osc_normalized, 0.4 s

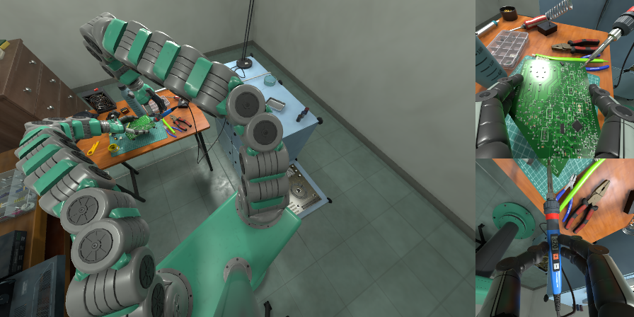R 663 -181 916, -21 -16 -96, 61 -79 0, 12, tips 0 -16 144, 12 12 146, -12 14 147. L 789 -79 813, 0 -82 -58, -100 1 -1, 101, tips 0 61 146, 12 -56 147, -12 -59 146. Camera -2 -46 1474, 35 -35 -87, -70 -71 0

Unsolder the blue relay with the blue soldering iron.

[0.030, 0.028, -0.048, 0.000, 0.000, 0.001, 1.00, 0.000, 0.000, 0.000, 0.000, 0.000, 0.000, 0.000, 0.000, 0.000, 0.003, 0.004, -0.005, 0.000, 0.000, 0.001, -0.37, 0.000, 0.000, 0.000, 0.000, -0.007, -0.001, 0.000, 0.008, 0.000]
